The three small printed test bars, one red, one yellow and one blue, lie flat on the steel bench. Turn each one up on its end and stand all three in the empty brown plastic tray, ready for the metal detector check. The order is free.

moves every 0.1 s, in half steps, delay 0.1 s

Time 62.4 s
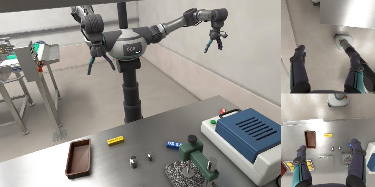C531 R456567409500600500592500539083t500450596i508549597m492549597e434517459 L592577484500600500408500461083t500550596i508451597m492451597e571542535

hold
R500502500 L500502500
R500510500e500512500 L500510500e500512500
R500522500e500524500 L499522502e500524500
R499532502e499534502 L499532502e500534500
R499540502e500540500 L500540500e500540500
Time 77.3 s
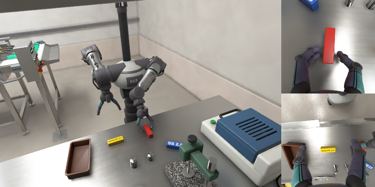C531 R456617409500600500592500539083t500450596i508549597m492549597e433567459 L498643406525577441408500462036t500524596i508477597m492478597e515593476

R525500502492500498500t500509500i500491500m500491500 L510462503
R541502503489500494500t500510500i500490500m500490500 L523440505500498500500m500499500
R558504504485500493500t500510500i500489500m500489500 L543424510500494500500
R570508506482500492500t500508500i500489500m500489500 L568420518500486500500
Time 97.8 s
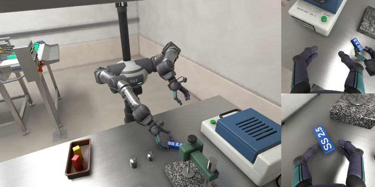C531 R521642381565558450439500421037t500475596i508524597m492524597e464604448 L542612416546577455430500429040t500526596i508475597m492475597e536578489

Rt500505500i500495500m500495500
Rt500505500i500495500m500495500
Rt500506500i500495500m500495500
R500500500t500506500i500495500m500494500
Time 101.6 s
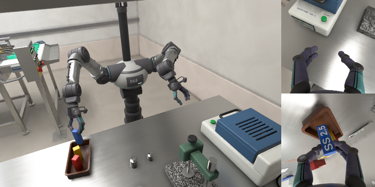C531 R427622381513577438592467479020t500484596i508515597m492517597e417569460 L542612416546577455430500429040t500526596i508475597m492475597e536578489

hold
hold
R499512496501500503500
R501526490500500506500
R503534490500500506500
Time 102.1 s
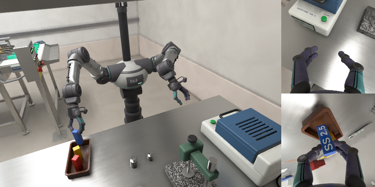C531 R427623381513577438592468479020t500484596i508515597m492517597e417569459 L542612416546577455430500429040t500526596i508475597m492475597e536578489

R502536492500500506500
R501530496
R501520498
R500510500
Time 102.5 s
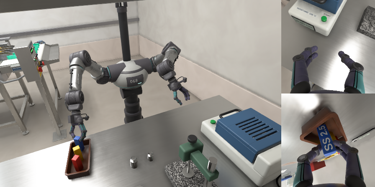C531 R427631379510578438594472479020t500484596i508515597m492517597e420572455 L542612416546577455430500429040t500526596i508475597m492475597e536578489

R499504502
hold
Rt500514495i500488496
hold
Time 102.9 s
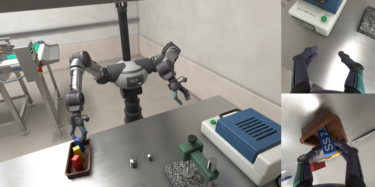C531 R427632379510578438594472479020t500484596i508515597m492517597e420572455 L542612416546577455430500429040t500526596i508475597m492475597e536578489

hold
Rt500507498i500494498m500493498
Rt500501500i500500501m500499500
R500500500t500499500i500501500m500501500
hold
Rt500499500i500500499m500501500
Rt500499500i500501500
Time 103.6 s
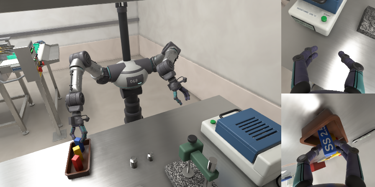C531 R427632379510578438594472479024t500483596i508516597m492519597e420572455 L542612416546577455430500429040t500526596i508475597m492475597e536578489

Rt500495500i500505500m500504500
Rt500491500i500509500m500507500
Rt500490500i500510500m500509500
R499494502m500506500
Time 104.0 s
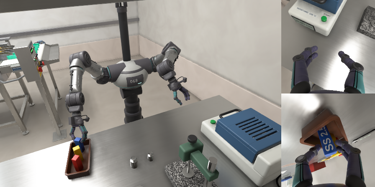C531 R427632379510578438594472479032t500478596i508521597m492522597e420572455 L542612416546577455430500429040t500526596i508475597m492475597e536578489

R500486506
R501466509
R503442511
R503422511
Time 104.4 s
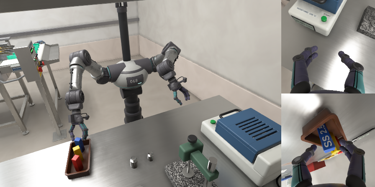C531 R427628380510578438594472479045t500471596i508527597m492528597e420571457 L542612416546577455430500429040t500526596i508475597m492475597e536578489

R501412509
R501420504
R500436500
R500458500
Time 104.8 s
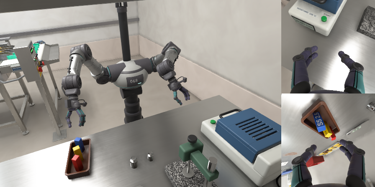C531 R428609382510578438594472479045t500471596i508528597m492528597e420565463 L542612416546577455430500429040t500526596i508475597m492475597e536578489

R500478500
R500490500
hold
hold
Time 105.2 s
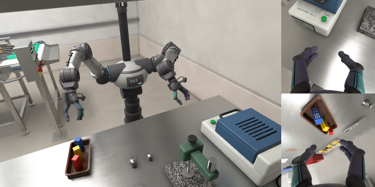C531 R428605381510578438594472479045t500471596i508528597m492528597e421565463 L542612416546577455430500429040t500526596i508475597m492475597e536578489

hold
hold
hold
hold
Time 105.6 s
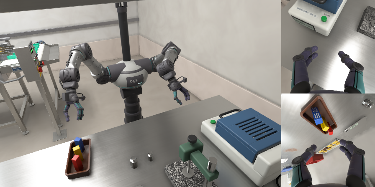C531 R428605381510578438594472479045t500471596i508528597m492528597e421565463 L542612416546577455430500429040t500526596i508475597m492475597e536578489

hold
R500498500
hold
hold
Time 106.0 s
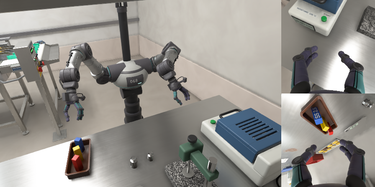C531 R428605381510578438594472479045t500471596i508528597m492528597e421565463 L542612416546577455430500429040t500526596i508475597m492475597e536578489

done
